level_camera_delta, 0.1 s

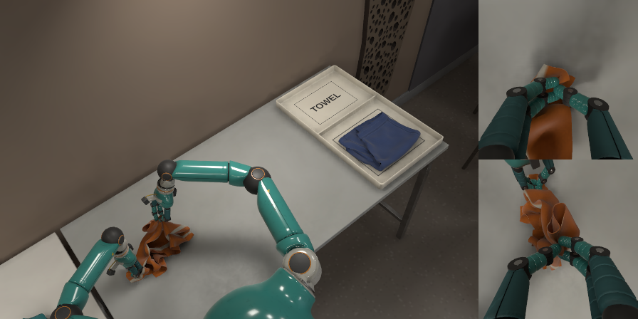R -389 1424 913, -28 94 -20, -58 0 81, 0, tips 0 -3 142, 12 8 145, -12 6 145. L -501 1551 771, 4 100 -2, -85 5 53, 0, tips 0 2 140, 12 -7 144, -12 -3 143. Base. Camera 2367, -6 77 63, 100 7 0

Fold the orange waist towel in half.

R500500500t500518490i500483491m500484492 L500503500500500500500t500485491i500517492m500512494 B500500500
